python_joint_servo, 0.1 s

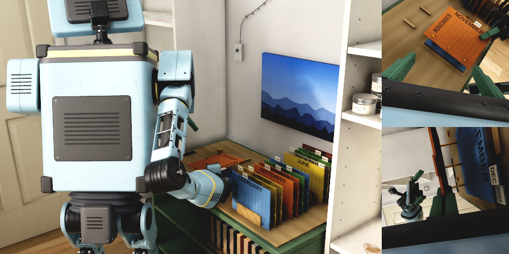R joints -42 -6 30 117 -49 50 147, 178 -337 87, 97 24 -11, -9 -7 -99, 3. L joints 82 -6 -85 74 -85 54 -44, 356 -246 177, -30 -65 -70, -91 41 1, 110. Torso joints 477. Base. Camera -1315 -407 817, 94 8 -34, 8 -100 -4
right.servo_j([-0.726, -0.113, 0.530, 2.041, -0.862, 0.869, 2.570])
right.gripper.move(0.003)
left.servo_j([1.440, -0.107, -1.491, 1.300, -1.482, 0.947, -0.774])
left.gripper.move(0.110)
torso.move(0.477)
base.move(0.000, 0.000, 0.000)

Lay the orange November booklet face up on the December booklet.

right.servo_j([-0.714, -0.116, 0.530, 2.020, -0.894, 0.864, 2.572])
right.gripper.move(0.000)
left.servo_j([1.436, -0.108, -1.492, 1.296, -1.481, 0.947, -0.778])
torso.move(0.478)
